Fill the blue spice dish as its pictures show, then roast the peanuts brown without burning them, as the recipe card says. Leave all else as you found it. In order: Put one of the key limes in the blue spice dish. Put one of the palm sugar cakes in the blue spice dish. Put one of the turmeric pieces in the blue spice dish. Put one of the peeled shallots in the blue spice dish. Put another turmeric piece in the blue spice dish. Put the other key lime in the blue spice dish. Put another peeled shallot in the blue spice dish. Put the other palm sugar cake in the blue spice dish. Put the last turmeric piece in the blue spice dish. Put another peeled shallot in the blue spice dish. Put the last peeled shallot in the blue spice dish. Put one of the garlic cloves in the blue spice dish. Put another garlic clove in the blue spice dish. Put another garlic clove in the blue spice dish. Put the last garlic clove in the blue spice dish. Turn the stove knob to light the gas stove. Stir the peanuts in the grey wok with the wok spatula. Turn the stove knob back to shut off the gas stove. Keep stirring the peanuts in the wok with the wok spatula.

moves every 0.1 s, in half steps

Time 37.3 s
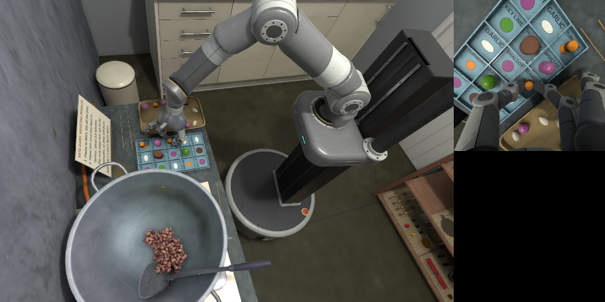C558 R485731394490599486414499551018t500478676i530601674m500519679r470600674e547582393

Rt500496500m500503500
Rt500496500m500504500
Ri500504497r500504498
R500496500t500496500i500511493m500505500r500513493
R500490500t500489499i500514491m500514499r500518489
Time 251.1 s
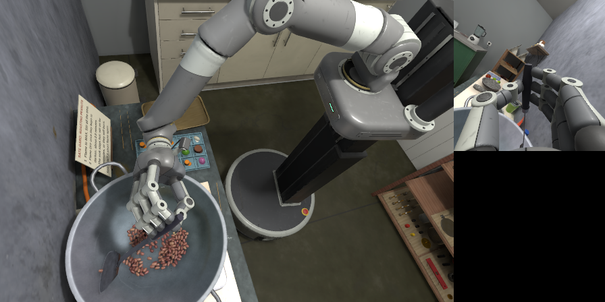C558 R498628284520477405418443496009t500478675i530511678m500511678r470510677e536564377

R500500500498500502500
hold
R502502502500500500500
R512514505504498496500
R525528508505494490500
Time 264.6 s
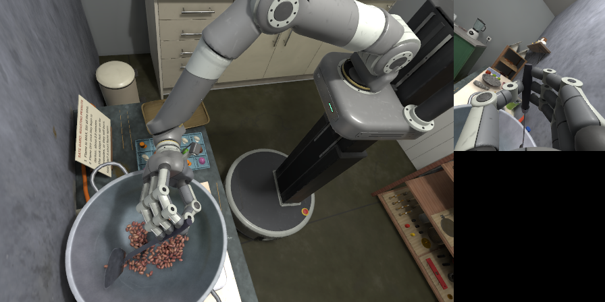C558 R504632283517481403420440498009t500478675i530511678m500511678r470510677e538561373

R561540490505506518500
R559540490505506518500e514490465
R559540490505508518500e515492461
R561540488505508518500
R559542488505506516500
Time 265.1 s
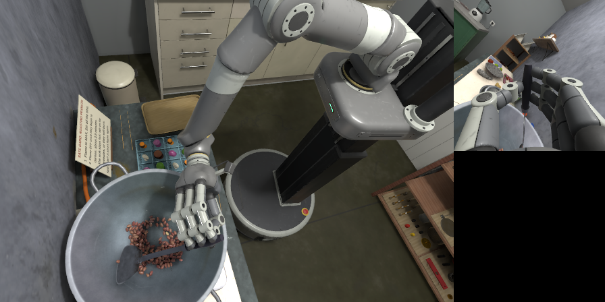C558 R521644280512488401431428500009t500478675i530511678m500511678r470510677e542559364

R557544488505506516500
R557544486507508518500
R557544486507508520500
R557546486507506518500e515516459
R553548486507508518500e517520455
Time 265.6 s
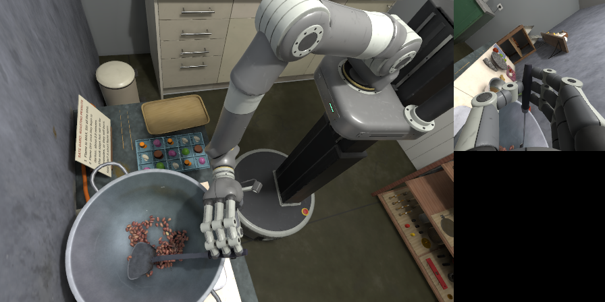C558 R536657276506495400443418500009t500478675i530511678m500511678r470510677e545562355

R553548486507508520500
R553548486505508518500
R551550486505508518500
R549552486507508520500
R545550487507508518500
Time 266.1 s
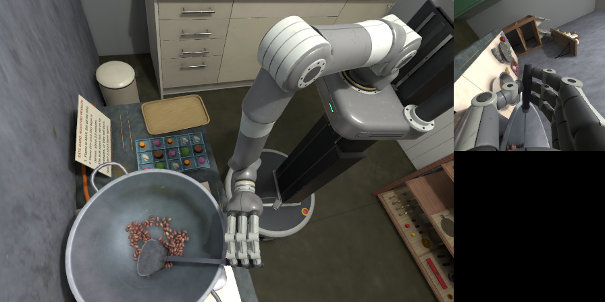C558 R550671272499502400459409499009t500478675i530511678m500511678r470511678e548571345

R529530492505506510500
Rt500528487r500485493
R500500502
hold
hold
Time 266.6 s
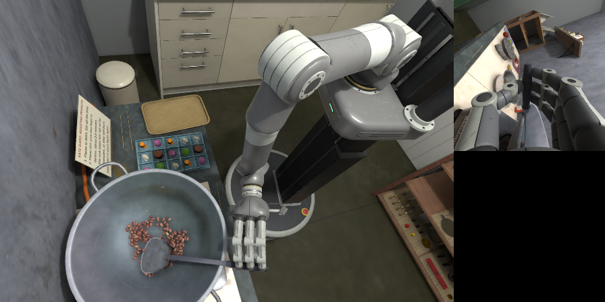C558 R554675271496504400463407498009t500478675i530511678m500511678r470511678e549574343

Rt500501498i500508499m500508499r500508499
Rt500483500r500509500
Rt500484499i500508499m500508499r500518505
Rt500483499i500508499m500508499r500518505
Rt500488500i500511501m500511501r500518504
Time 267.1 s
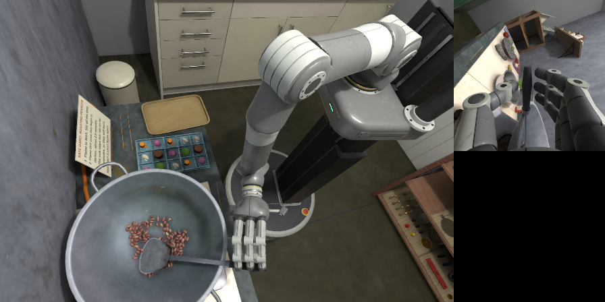C558 R554675271496504400463407498032t500464675i530519676m500520676r470527681e549574343

Rt500495501i500512501m500513501r500519502
Rt500500502i500508502m500514502r500519502
Rt500502501r500519501
Rr500519500
Rr500519498
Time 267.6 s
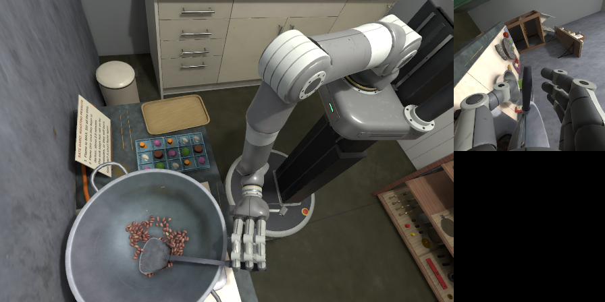C558 R554675271496504400463407498051t500460676i530530678m500535678r470552684e549574343

Rr500519497
Rr500519496
Rr500519495
R501500512502500502500r500519494e504494496
R506498550511502513500r500519493e506476500
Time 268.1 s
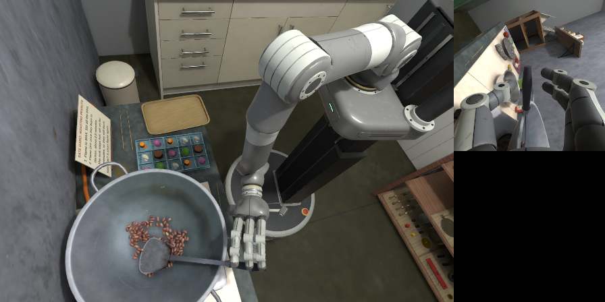C558 R554675272496504400464407497052t500461676i530531678m500536678r470584678e549573342

R508504580520504531500r500515494e510466497
R510520583528504554500r500511496e522478478
R509544572533504574500r500508497e531504460
R504564558536508582500r500506498e531532452
R498576550538514581500r500506497e527552452
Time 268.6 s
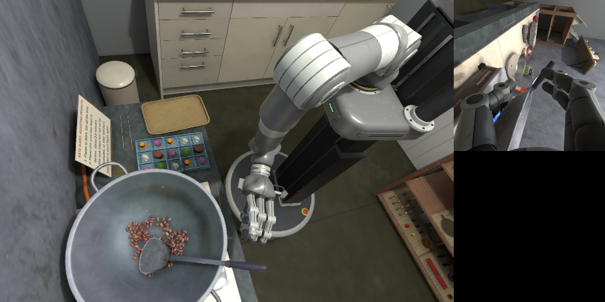C558 R556684292482525405516405472052t500461676i530531678m500536678r470602671e555571335

R491584545546520577500r500506497e534560449
R489584539553524570500r500506497e550552440
R488578533561526564500
R488572527566528557500r500504498
R488562525572530553500r500504498
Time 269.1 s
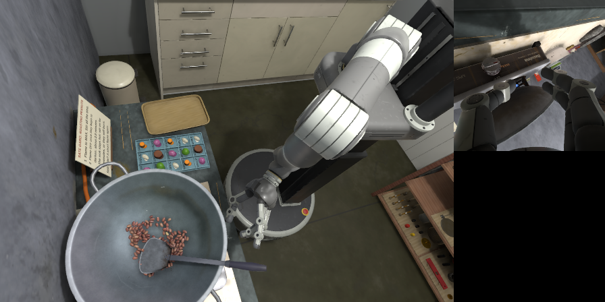C558 R551706303442544431554457427052t500461676i530530678m500536678r470610667e570584318

R489554521574530547500
R493544515571528541500e589512451
R493538513569526537500
R486534507567526537500
R482530499563522536500e543558485
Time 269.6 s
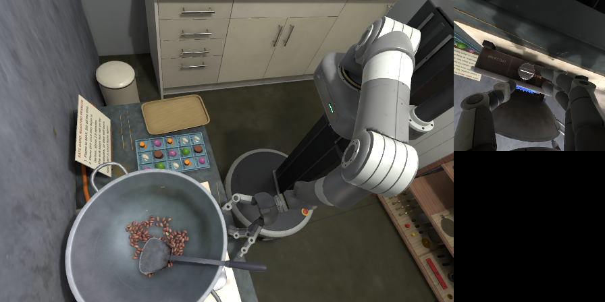C558 R546718308412543480536533413052t500461676i530530678m500536678r470614666e594592306

R477524494540514521500
R469518492515506507500
R469512492
R479508493
R490504495
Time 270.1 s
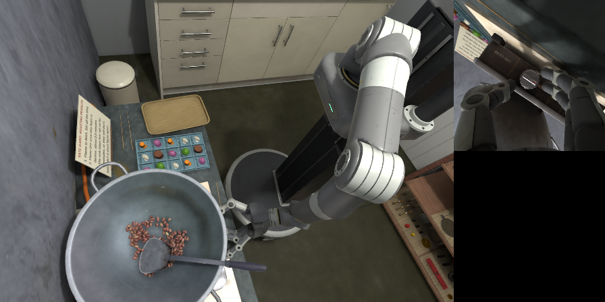C558 R539722306407536493526552419052t500461676i530530678m500536678r470614666e593599306

hold
hold
hold
hold
Rt500514500i500490500m500489500
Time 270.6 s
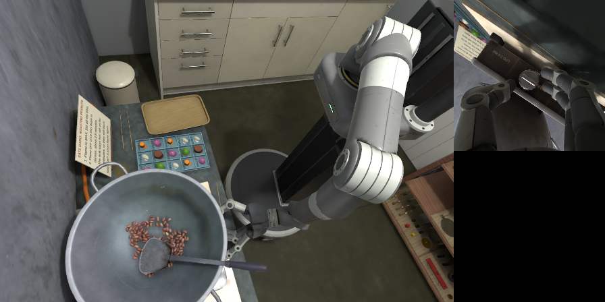C558 R539723306407537493527552419052t500461676i530530678m500536678r470614666e593599306

Rt500515502i500485497m500489501
Rt500516501i500484496m500489500
Rt500517500i500484495m500488499
Rt500517499i500483493m500487498
Rt500518498m500487498
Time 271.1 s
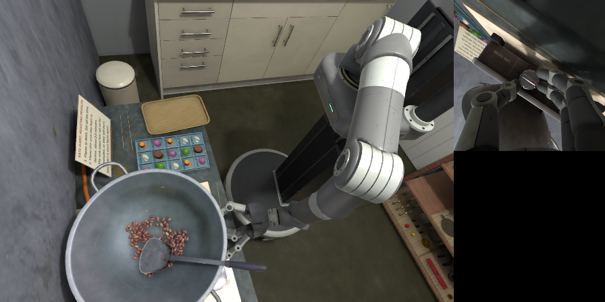C558 R539722306407536493526552418029t500472679i530522678m500525679r470614666e593599306

Rt500520496i500483493m500487497
hold
Rm500487496
hold
hold
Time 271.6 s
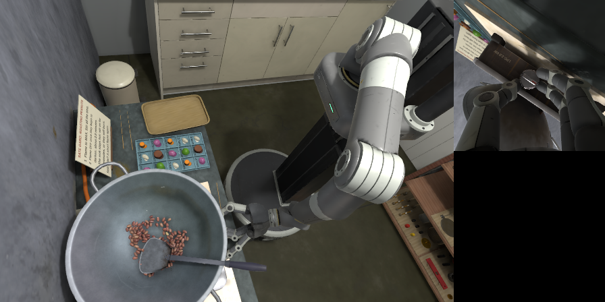C558 R539722306407536493526552418028t500473680i530522678m500525680r470614666e594599306

R494500504469498488500e473486510
R493498509438498478500e436482527
R491500511428498475500e432490531
R491502511428498475500e450502526
R491502509430498477500e456512525
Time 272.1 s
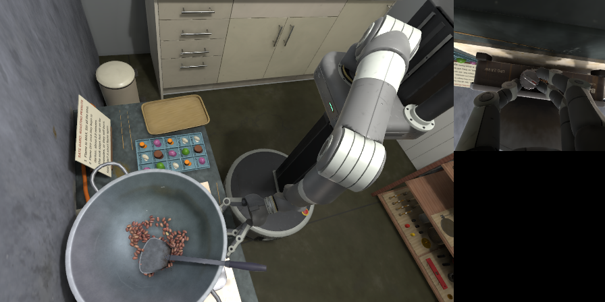C558 R539722308413542474530502405028t500473680i530522678m500525680r470614666e582597311

R493504509430498477500e450526532
R493506509428496477500e447540538
R492508507426496475500e443550546
R492510505422496476500e436564561
R492512505420496476500
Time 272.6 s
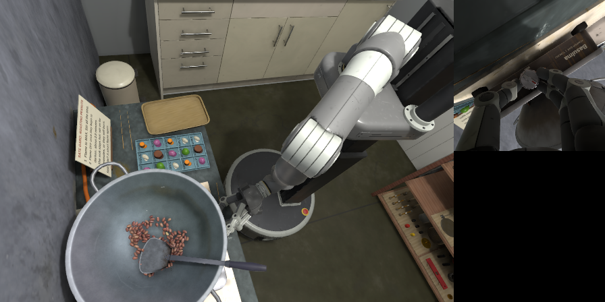C558 R538722311421532447523436427028t500473680i530522678m500525680r470614666e567608323

R494512502426496477500
R496508498455496487500
hold
hold
hold
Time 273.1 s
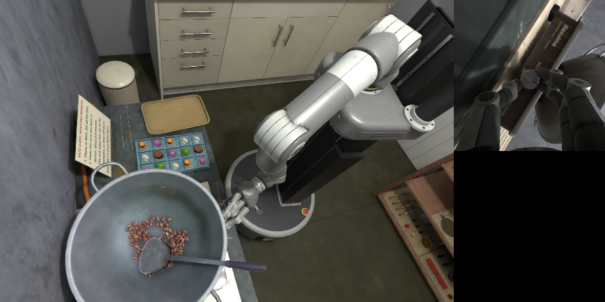C558 R538724312425521438515413453028t500474680i530522678m500525680r470614666e559618334

hold
Rt500501498i500505499m500507500r500495503
Rt500484498i500510499m500511500r500483510
Rt500486498m500511500r500487508
Rt500485497i500511500r500482509
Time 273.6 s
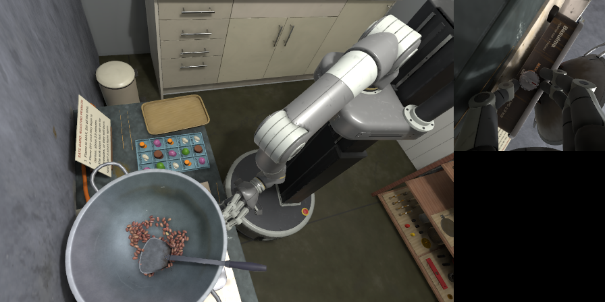C558 R537724311425521437515413453046t500465679i530530677m500534680r470602673e559618334

Rt500488498i500505501m500500499r500481508
Rt500497498i500501501m500497498r500481507
Rt500501499i500498501m500496499r500481506
Rt500505500r500481505
Rt500506500r500480504
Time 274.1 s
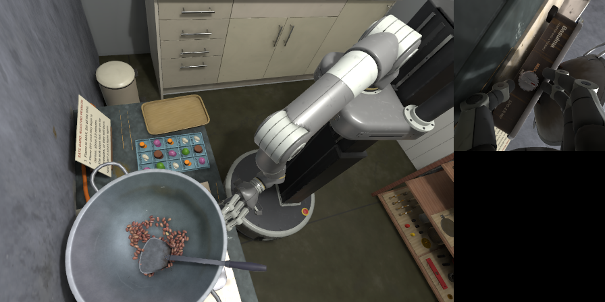C558 R537724311425520437515413454050t500459676i530533678m500533679r470574683e559618334

Rt500507501r500480503
Rt500503501r500484502
Rt500501500r500488500
Rt500499499m500500499r500492499
R508494501r500494499
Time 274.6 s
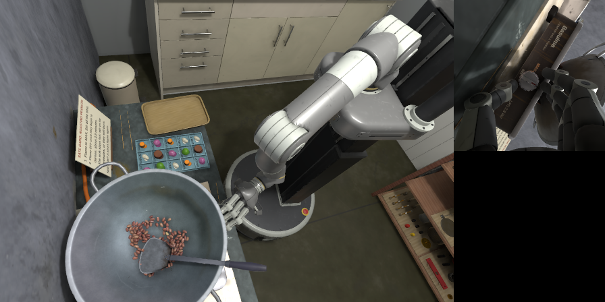C558 R537724311425520437515413454045t500464677i530533678m500532679r470550686e559618334

R536476505498494494500r500494498
R562456502495486490500r500494498
R557436478493474486500r500494498
R541422455491464483500r500494498e517414457
R532416444487462483500r500494498e523410456
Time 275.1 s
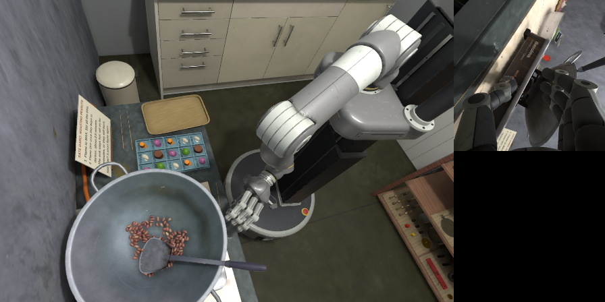C558 R550710307441524423513409461046t500463676i530533678m500532678r470541683e558605331

R530414446481464481500r500494498e516416471
R526412450474466474500r500494497e507424487
R522410448470470468500r500494497e502428498
R514412443469474458500r500495497
R502420438468476450500
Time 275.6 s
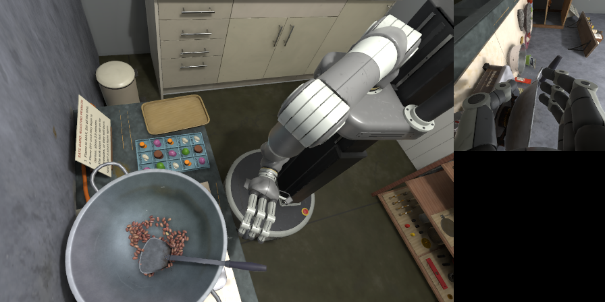C558 R558686291472515405494401486046t500463676i530533678m500532678r470532679e561582327

R485434435472478448500
R478452439478480451500e502462506
R485474463488488473500e504480500
R495492488497496492500e502496500
Re498500502
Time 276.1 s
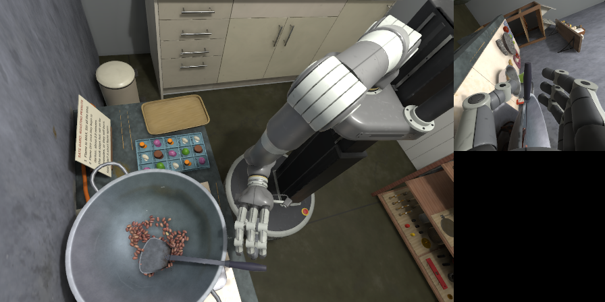C558 R555674279489507401462407498046t500463676i530533678m500532678r470530678e561573328

hold
hold
hold
hold
hold
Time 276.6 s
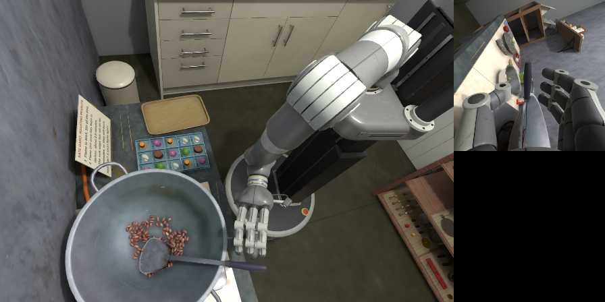C558 R555675279489507401463407498046t500463676i530533678m500532678r470530678e561573328

R500500496t500502500m500499500
R494506474500498504500t500506500i500495500m500495500r500496500
R489510455500498506500
R491508461500498504500t500506500m500495500r500496500
R496502478t500506500i500495500m500495500r500496500
